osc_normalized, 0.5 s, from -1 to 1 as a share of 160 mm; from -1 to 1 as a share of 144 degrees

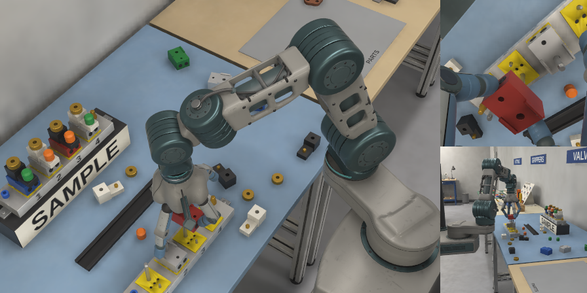R 426 228 129, 0 -12 -99, 100 6 0, 50, tips 0 -35 157, 98 0 156, 0 35 157, -97 0 156. Base. Camera -19 742 1149, 37 -52 -77, -82 -57 0

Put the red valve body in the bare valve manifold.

[0.003, -0.003, -0.048, 0.000, 0.000, -0.003, 0.55, 0.000, 0.000, 0.000, 0.000, 0.000, 0.000, 0.000, 0.000, 0.000, 0.000, 0.000, 0.000, 0.000, 0.000, 0.000]
